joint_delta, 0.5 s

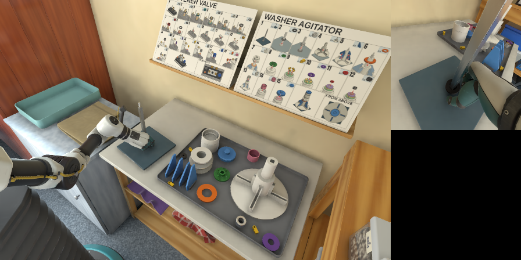R joints 29 -5 44 -50 -67 123, 565 -294 31, 36 -5 -93, -11 -99 1, 35, tips 15 13 124, 15 81 126, 6 43 68, -10 40 60, -22 41 54. Torso joints 426. Base. Camera -150 -572 820, 73 4 -68, 8 -100 3

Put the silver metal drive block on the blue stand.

R462493613513449441499t500500500i500501500m500500506r500500505l500500503 B500500500
